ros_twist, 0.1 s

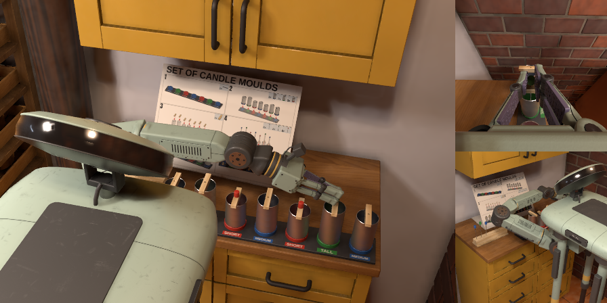R 530 -395 172, 0 -94 -34, -100 -1 1, 13. Camera -478 -339 1017, 78 16 -60, 22 -97 3

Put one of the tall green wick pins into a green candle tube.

twist: {linear: {x: -0.001, y: 0.001, z: -0.016}, angular: {x: 0.00, y: 0.00, z: 0.00}}
gripper: {position: 0.007}
